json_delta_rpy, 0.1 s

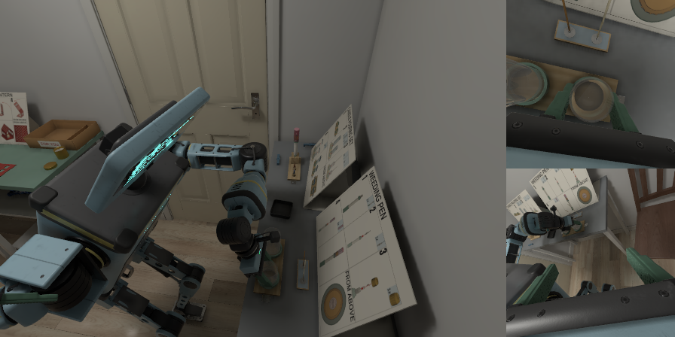R 219 -376 324, 61 49 -62, 29 -87 -40, 110. L 523 -29 41, 43 3 -90, 7 -100 0, 55. Base. Camera 615 -440 782, -22 75 -62, 97 24 -5

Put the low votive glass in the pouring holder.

{"left": {"position": {"x": 0.3, "y": 0.1, "z": -1.0}, "grip": 0.69}}
